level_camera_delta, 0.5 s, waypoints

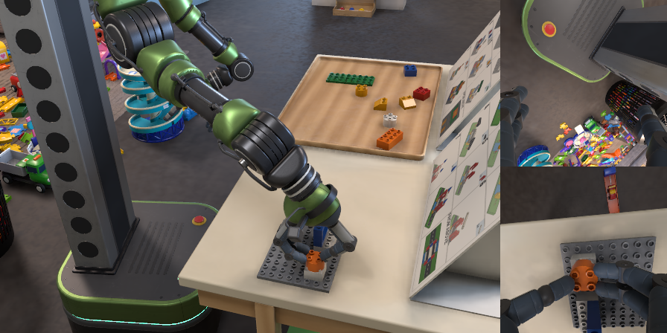R 67 687 735, 4 100 -1, -94 4 33, 20, tips 0 -18 127, 12 19 131, -12 19 131. L -244 885 1593, -50 86 -3, -80 -48 -37, 126, tips 0 75 145, 12 -74 147, -12 -74 147. Base. Camera 1478, -3 56 83, 100 6 0

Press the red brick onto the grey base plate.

R500481500500500500519t500491501i500510499m500509500 L500500500500500500500 B500500500
